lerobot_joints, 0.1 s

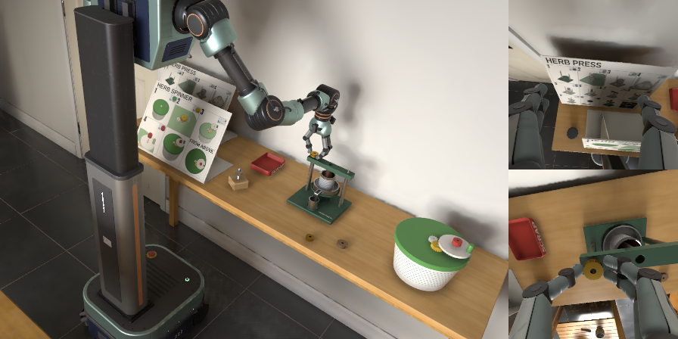R joints 8 37 81 36 -91 89, 451 -478 974, 0 0 -100, -9 -100 0, 29, tips 0 -23 145, 12 23 146, -12 23 146. L joints -3 10 139 7 -106 100, 441 260 1162, 50 2 -87, 5 -100 0, 126, tips 0 75 145, 12 -74 147, -12 -74 147. Torso joints 930. Base. Camera -927 -1119 1862, 69 46 -55, 60 -79 10
{"right_j1.pos": 8.2, "right_j2.pos": 36.7, "right_j3.pos": 80.7, "right_j4.pos": 36.3, "right_j5.pos": -90.7, "right_j6.pos": 89.5, "right_grip.pos": 23, "right_thumb_x.pos": 0.0, "right_thumb_y.pos": -23.2, "right_thumb_z.pos": 144.8, "right_index_x.pos": 11.5, "right_index_y.pos": 22.5, "right_index_z.pos": 146.2, "right_middle_x.pos": -11.5, "right_middle_y.pos": 22.6, "right_middle_z.pos": 146.0, "left_j1.pos": -3.2, "left_j2.pos": 9.8, "left_j3.pos": 139.3, "left_j4.pos": 7.1, "left_j5.pos": -105.8, "left_j6.pos": 99.6, "left_grip.pos": 100, "left_thumb_x.pos": 0.0, "left_thumb_y.pos": 75.1, "left_thumb_z.pos": 145.4, "left_index_x.pos": 11.5, "left_index_y.pos": -74.1, "left_index_z.pos": 146.5, "left_middle_x.pos": -11.5, "left_middle_y.pos": -74.1, "left_middle_z.pos": 146.5, "t1.pos": 930.2, "forward.pos": 0.0, "left.pos": 0.0, "turn_left.pos": 0.0}

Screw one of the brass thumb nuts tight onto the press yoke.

{"right_j1.pos": 8.4, "right_j2.pos": 36.7, "right_j3.pos": 80.5, "right_j4.pos": 36.3, "right_j5.pos": -90.8, "right_j6.pos": 60.6, "right_grip.pos": 24, "right_thumb_x.pos": 0.0, "right_thumb_y.pos": -23.6, "right_thumb_z.pos": 144.8, "right_index_x.pos": 11.5, "right_index_y.pos": 23.4, "right_index_z.pos": 146.2, "right_middle_x.pos": -11.5, "right_middle_y.pos": 23.3, "right_middle_z.pos": 146.4, "left_j1.pos": -3.2, "left_j2.pos": 9.8, "left_j3.pos": 139.3, "left_j4.pos": 7.1, "left_j5.pos": -105.8, "left_j6.pos": 99.6, "left_grip.pos": 100, "left_thumb_x.pos": 0.0, "left_thumb_y.pos": 75.2, "left_thumb_z.pos": 145.4, "left_index_x.pos": 11.5, "left_index_y.pos": -74.1, "left_index_z.pos": 146.5, "left_middle_x.pos": -11.5, "left_middle_y.pos": -74.1, "left_middle_z.pos": 146.5, "t1.pos": 930.1, "forward.pos": 0.1, "left.pos": -0.1, "turn_left.pos": 0.0}
